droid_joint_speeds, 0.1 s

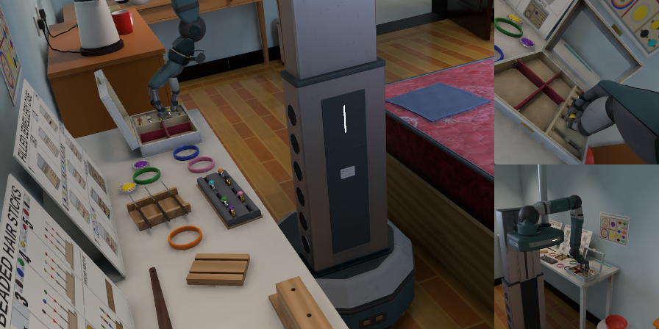R joints -90 75 111 -43 0, 47 452 51, 0 0 -100, 0 100 0, 7, tips 15 36 124, 24 58 125, 6 58 125. Torso joints 881. Base. Camera -1420 619 615, 85 -22 -47, -31 -94 -14

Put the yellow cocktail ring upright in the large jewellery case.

[0.02, 0.07, -0.07, 0.00, -0.01, 1.00, 0.000, 0.000, 0.000, 0.000, 0.000, 0.000, 0.000, 0.000, 0.000, 0.000, 0.000, 0.000, 0.00]
